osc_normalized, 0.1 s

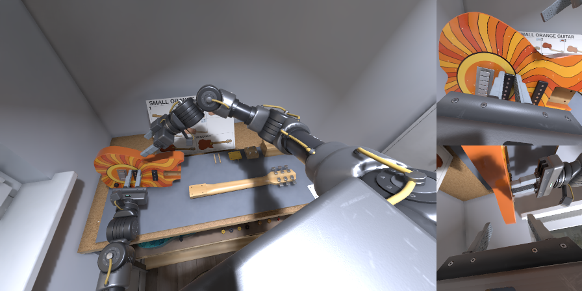R 609 -20 280, 30 75 -60, -93 37 0, 75. L 608 65 155, 93 -37 1, -36 -91 -18, 22. Base. Camera 119 -38 749, 58 -32 -75, -49 -87 0

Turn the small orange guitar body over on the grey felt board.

[0.029, 0.041, -0.036, 0.012, 0.021, 0.000, -0.36, 0.000, 0.000, 0.000, 0.000, 0.000, 0.000, 1.00, 0.000, 0.000, 0.000]
